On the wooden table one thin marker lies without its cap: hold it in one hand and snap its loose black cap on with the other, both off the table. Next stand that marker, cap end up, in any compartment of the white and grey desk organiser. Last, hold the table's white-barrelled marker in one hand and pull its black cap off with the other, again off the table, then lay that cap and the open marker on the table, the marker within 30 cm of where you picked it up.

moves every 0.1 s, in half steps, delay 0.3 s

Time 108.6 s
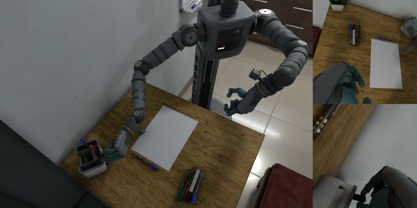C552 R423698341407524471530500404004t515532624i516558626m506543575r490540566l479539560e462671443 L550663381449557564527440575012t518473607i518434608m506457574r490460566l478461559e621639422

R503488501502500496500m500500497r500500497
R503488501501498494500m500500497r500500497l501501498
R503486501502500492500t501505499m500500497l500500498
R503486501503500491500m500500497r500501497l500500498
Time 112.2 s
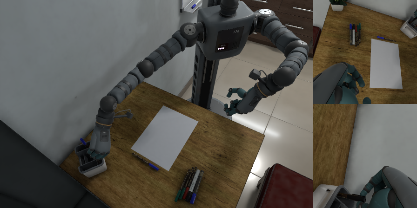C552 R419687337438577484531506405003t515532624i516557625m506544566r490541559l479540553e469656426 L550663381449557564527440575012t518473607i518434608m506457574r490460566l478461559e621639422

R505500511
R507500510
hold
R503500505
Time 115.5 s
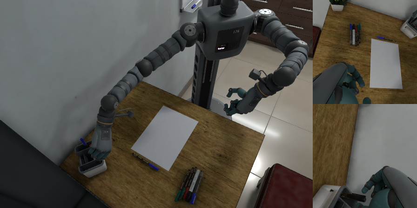C552 R420688339439578485531506405011t515528624i515566626m507543573r490541566l479539559e467657428 L550663381449557564527440575012t518473607i518434608m506457574r490460566l478461559e621639422

hold
hold
hold
hold
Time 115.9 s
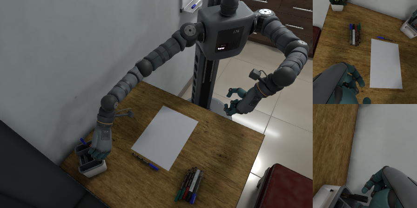C552 R420688339439578485531506405012t515528624i515566626m507544575r490541566l479539559e467657428 L550663381449557564527440575012t518473607i518434608m506457574r490460566l478461559e621639422

hold
hold
hold
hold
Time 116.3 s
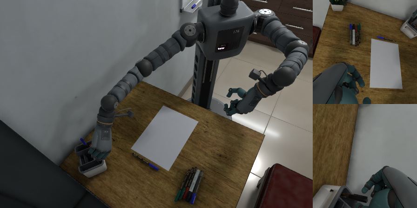C552 R420688339439578485531506405012t515528624i515566626m507544575r490541566l479539559e467657428 L550663381449557564527440575012t518473607i518434608m506457574r490460566l478461559e621639422

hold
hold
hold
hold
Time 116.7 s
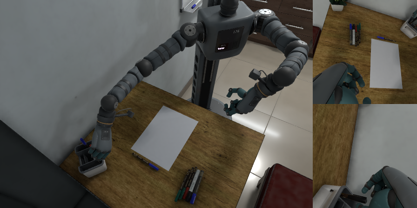C552 R420688339439578485531506405012t515528624i515566626m507544575r490541566l479539559e467657428 L550663381449557564527440575012t518473607i518434608m506457574r490460566l478461559e621639422

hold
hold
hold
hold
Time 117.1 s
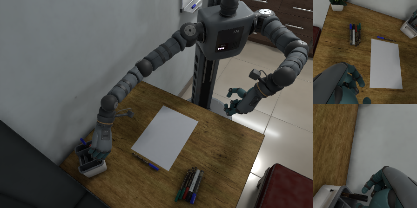C552 R420688339439578485531506405012t515528624i515566626m507544575r490541566l479539559e467657428 L550663381449557564527440575012t518473607i518434608m506457574r490460566l478461559e621639422

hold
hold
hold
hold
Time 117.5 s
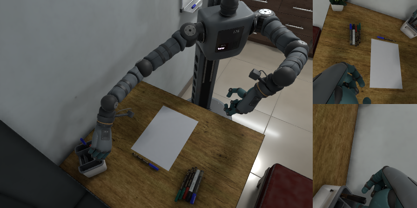C552 R420688339439578485531506405012t515528624i515566626m507544575r490541566l479539559e467657428 L550663381449557564527440575012t518473607i518434608m506457574r490460566l478461559e621639422

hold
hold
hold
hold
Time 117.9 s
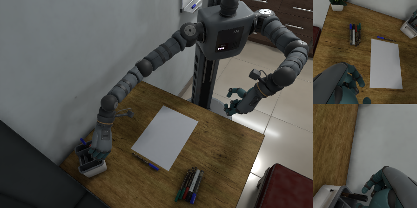C552 R420688339439578485531506405012t515528624i515566626m507544575r490541566l479539559e467657428 L550663381449557564527440575012t518473607i518434608m506457574r490460566l478461559e621639422

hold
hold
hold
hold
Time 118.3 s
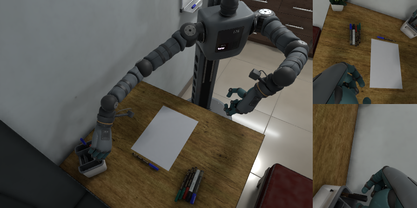C552 R420688339439578485531506405012t515528624i515566626m507544575r490541566l479539559e467657428 L550663381449557564527440575012t518473607i518434608m506457574r490460566l478461559e621639422

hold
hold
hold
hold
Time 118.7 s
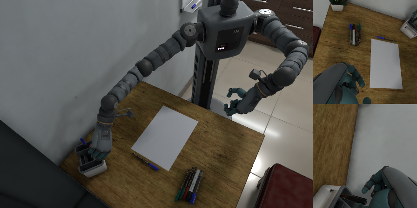C552 R420688339439578485531506405012t515528624i515566626m507544575r490541566l479539559e467657428 L550663381449557564527440575012t518473607i518434608m506457574r490460566l478461559e621639422

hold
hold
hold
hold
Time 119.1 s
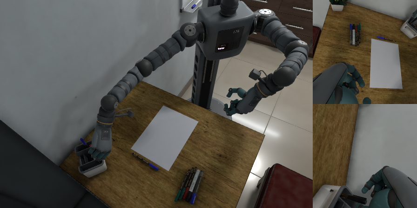C552 R420688339439578485531506405012t515528624i515566626m507544575r490541566l479539559e467657428 L550663381449557564527440575012t518473607i518434608m506457574r490460566l478461559e621639422

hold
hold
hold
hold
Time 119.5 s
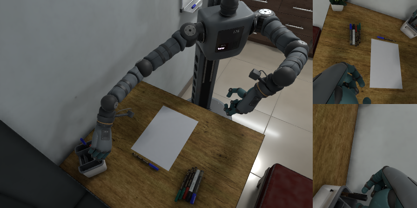C552 R420688339439578485531506405012t515528624i515566626m507544575r490541566l479539559e467657428 L550663381449557564527440575012t518473607i518434608m506457574r490460566l478461559e621639422

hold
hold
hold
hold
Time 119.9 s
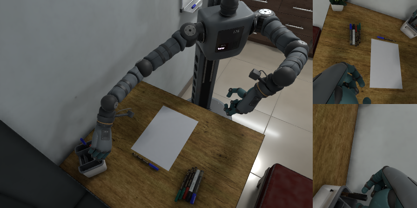C552 R420688339439578485531506405012t515528624i515566626m507544575r490541566l479539559e467657428 L550663381449557564527440575012t518473607i518434608m506457574r490460566l478461559e621639422

R510490508
R518482509
R524478511
R528474513
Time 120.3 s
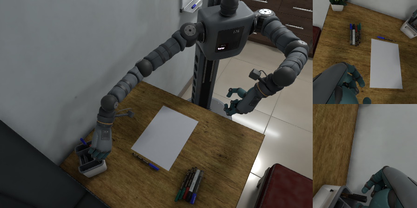C552 R421688339439578485531506405012t515528624i515566626m507544575r490541566l479539559e467657429 L550663381449557564527440575012t518473607i518434608m506457574r490460566l478461559e621639422

R528472513
R528472513
R525476512
R520480508
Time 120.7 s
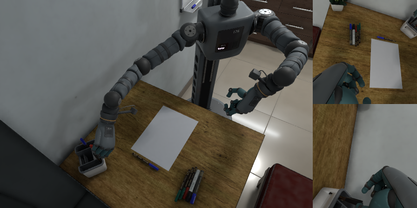C552 R425683341439578485531506405012t515528624i515566626m507544575r490541566l479539559e464657432 L550663381449557564527440575012t518473607i518434608m506457574r490460566l478461559e621639422

R512488507
hold
hold
hold
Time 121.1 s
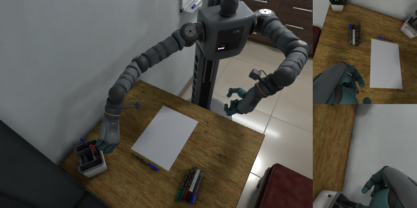C552 R430678342439578485531506405012t515528624i515566626m507544575r490541566l479539559e463656434 L550663381449557564527440575012t518473607i518434608m506457574r490460566l478461559e621639422

hold
hold
R503498501
hold
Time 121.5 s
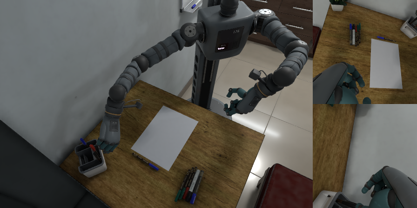C552 R430678342439578485531506405012t515528624i515566626m507544575r490541566l479539559e463656434 L550663381449557564527440575012t518473607i518434608m506457574r490460566l478461559e621639422

hold
hold
R527504501501494497500t500501500i500497499
R553512496503488493500t500505500i500493499
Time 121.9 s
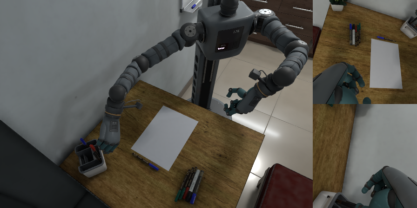C552 R430678342439578485531506405012t515528624i515566626m507544575r490541566l479539559e463656433 L550663381449557564527440575012t518473607i518434608m506457574r490460566l478461559e621639422

R573516494503482491500i500494500
R588520492504478488500i500496500
R596522489504476485500t500504500i501496500
R599522489504474485500t500504500i501495500
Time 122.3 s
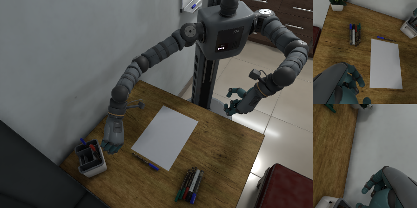C552 R440681340444581481539506408005t515532624i515561625m507544575r490541566l479539559e463657433 L550663381449557564527440575012t518473607i518434608m506457574r490460566l478461559e621639422

R599522489504474485500
R599524489504474485500t499504500i500495500
R598524488506474487500t499504500i500495500
R596526489506476487500t499504500i500495500e527514472
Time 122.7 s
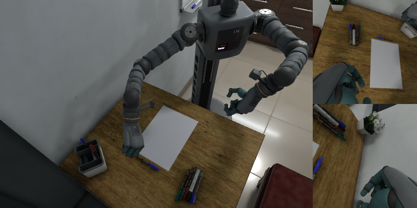C552 R459686337456586475555504416000t516535624i516557626m507544575r490541566l479539559e466661431 L550663381449557564527440575012t518473607i518434608m506457574r490460566l478461559e621639422

R593528488504476488500t500505500
R587532490504478488500t501501499i501497499
R581536492504480488500t501506498i501492498m500500498r500500499l500501499
R575538491502480489500t501505498i501494498m500500497r500500497l500501498
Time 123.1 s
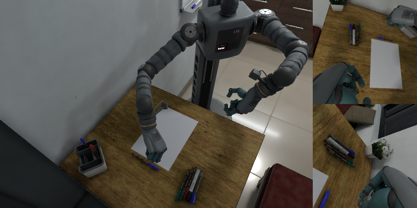C552 R481692334470591472570501428000t515539625i516552626m507544575r490541566l479539559e471664425 L550663381449557564527440575012t518473607i518434608m506457574r490460566l478461559e621639422

R575538491502480489500m500500497l500500497
R574538492502480489500m500500497r500500497l500500497
R572538493502482489500m500500497r500500497l500501498
R568536493503484491500m500500497
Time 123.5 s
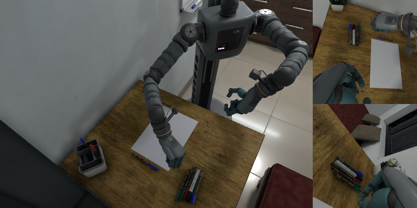C552 R499701331483594471580496441000t515540624i517551625m507544572r490541564l479539558e479669420 L550663381449557564527440575012t518473607i518434608m506457574r490460566l478461559e621639422

R559530494503486493500t500504499r500501498
R545522496501488494500
R526512499i501496499l501500499
R508502502499498498500
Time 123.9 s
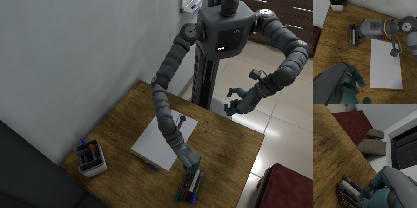C552 R515709329494596472587491452000t515540624i517551625m507544569r490541561l478540555e488673415 L550663381449557564527440575012t518473607i518434608m506457574r490460566l478461559e621639422

R501498504
hold
hold
hold
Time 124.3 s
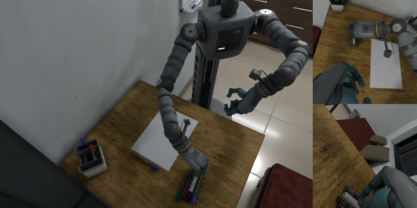C552 R520712328498596472589489456000t515540624i517551626m507544568r491541560l479540555e490673414 L550663381449557564527440575012t518473607i518434608m506457574r490460566l478461559e621639422

Rt501503498
hold
hold
Rt500504499
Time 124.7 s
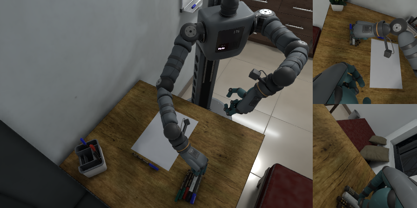C552 R520712328498596472589489456000t515540624i517551626m507544568r491541560l479540555e490673414 L550663381449557564527440575012t518473607i518434608m506457574r490460566l478461559e621639422

hold
hold
Ri500497499
hold
